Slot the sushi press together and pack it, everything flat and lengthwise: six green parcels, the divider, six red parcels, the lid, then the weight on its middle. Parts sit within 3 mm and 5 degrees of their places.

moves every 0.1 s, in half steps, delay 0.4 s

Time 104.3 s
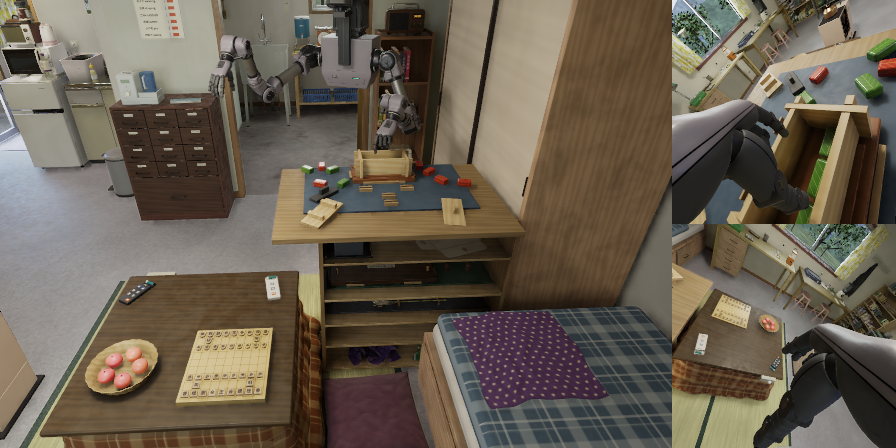C532 R377634762500600500466500406096t515488623i526605624m505606625r484606622l460602603e412651822 L561695729500600500561500579051t515499624i525409626m505457574r489460566l473462559e606692808

B510484516
B513479520
B515474525
B518470529
B521466533
B523463535
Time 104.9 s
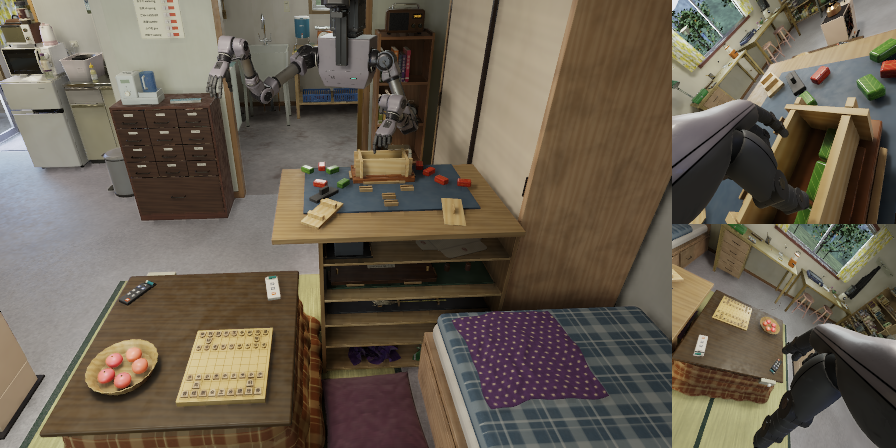C532 R375634756500600500468500405096t515488623i526605624m505606625r484606622l460602603e409651818 L560695729500600500559500581051t515499624i525409626m505457574r489460566l473462559e603692809

B526459540
B528456543
B530452547
B532450548
B534446552
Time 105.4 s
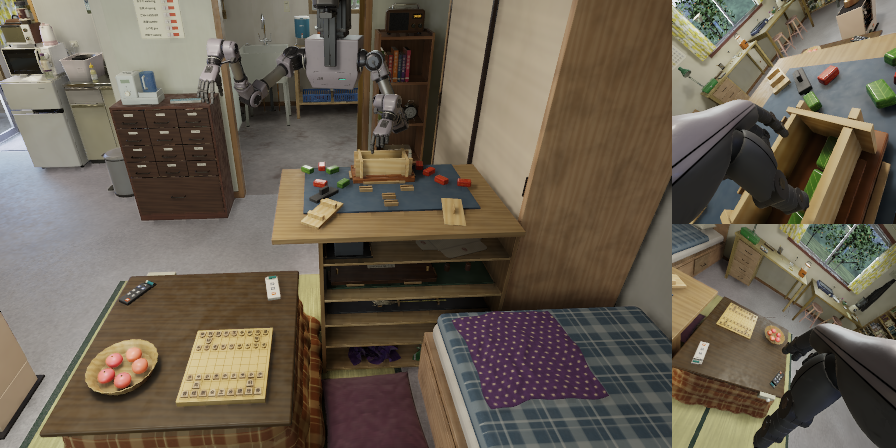C532 R369634735500600500479500402096t515488623i526605624m505606625r484606622l460602603e395651800 L556695729500600500549500587051t515499624i525409626m505457574r489460566l473462559e590692814

B535444554
B537442557
B539441559
B539440559
B540439560
